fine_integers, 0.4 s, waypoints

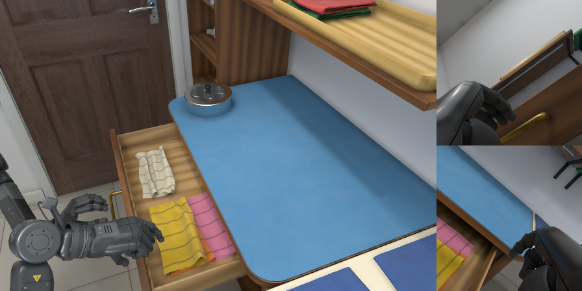R 449 -152 855, 33 4 -94, 93 12 34, 49, tips 15 3 124, 15 91 125, 6 44 74, -10 41 66, -21 39 60. L 347 155 678, 97 -1 -24, -24 1 -97, 37, tips 15 -21 125, 21 -72 126, 4 -73 125, -12 -73 122, -28 -76 109. Base. Camera 478 -631 1470, 24 76 -61, 95 -32 -3
44913,-15201,85493,19046,21754,3728,4877,1527,327,12425,1527,9055,12536,623,4352,7407,-985,4056,6622,-2140,3920,5967,34694,15468,67818,-13767,13928,-10894,3691,1516,-2078,12461,2068,-7203,12563,447,-7336,12538,-1229,-7268,12189,-2790,-7577,10945,0,0,0

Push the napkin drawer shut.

44913,-15199,85473,19045,21754,3733,4838,1528,367,12385,1537,9074,12511,624,4353,7418,-996,4064,6581,-2115,3917,5901,36867,15456,67787,-13900,13907,-10794,2368,1620,-3254,12269,2066,-6522,12412,448,-6942,12486,-1232,-7279,12187,-2794,-7337,10945,10,6,0
